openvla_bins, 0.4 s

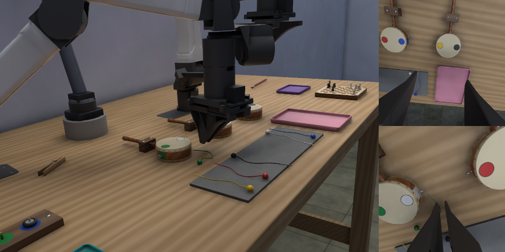R 30 22 698, 4 96 29, 75 -22 62, 10. L 151 -178 833, 4 96 28, 69 -23 69, 75. Camera 256, -6 -95 -30

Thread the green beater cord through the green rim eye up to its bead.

127 127 126 128 116 124 36 128 128 128 128 128 128 255
